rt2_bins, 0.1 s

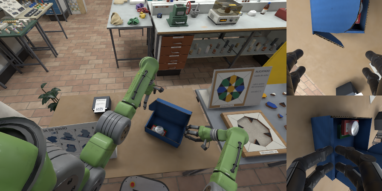R 449 -180 99, 19 68 -71, 19 68 71, 3, tips 18 -9 147, 18 9 146, -18 9 146, -18 -10 146. L 560 95 224, 0 0 -100, -96 27 0, 116, tips 19 66 146, 18 -66 147, -18 -66 147, -18 66 147. Base. Camera 106 16 839, 60 14 -79, 22 -97 0

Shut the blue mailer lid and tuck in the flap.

0 129 129 126 128 128 128 249 128 128 128 128 128 128 128 128 128 128 128 128 129 129 127 121 129 128 46 128 123 128 128 133 128 128 133 128 128 124 128 128 128 128
